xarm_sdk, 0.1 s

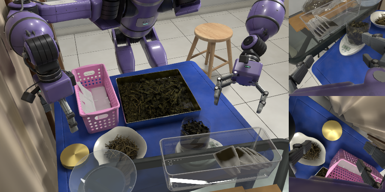R 664 -429 163, 0 0 -100, -93 -37 0, 128. L 762 127 139, 66 -59 -47, -67 -75 0, 128. Camera 1301 -328 732, -75 19 -64, 28 96 -4
right.set_servo_cartesian([664.1, -429.0, 162.7, -179.9, 0.2, -68.0])
right.set_gripper_position(848)
left.set_servo_cartesian([761.7, 127.3, 139.4, -179.6, -62.1, -42.1])
left.set_gripper_position(850)

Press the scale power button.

finish()
